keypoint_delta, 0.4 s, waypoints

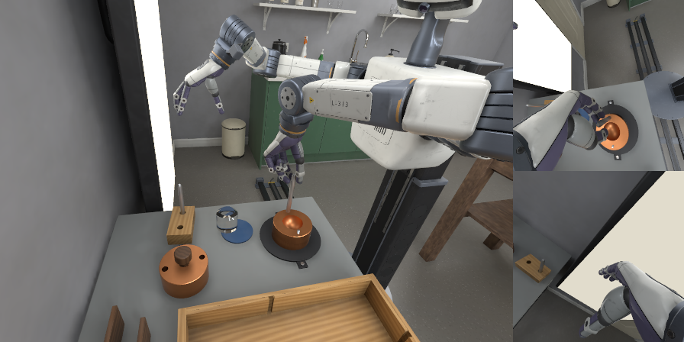R -143 256 708, 0 100 0, -97 0 -23, 96, tips 15 -12 123, 21 106 124, 4 106 125, -13 107 122, -28 104 102. L 118 356 535, 34 90 -27, 55 -43 -72, 19, tips 15 -30 124, 24 -64 125, 6 -64 125, -10 -40 66, -22 -39 60. Camera 529, 4 54 84, 100 -7 0

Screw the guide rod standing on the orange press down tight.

R500500500 L492500452528501625509497567t500500500i500501500m500500500r500500500l500500500
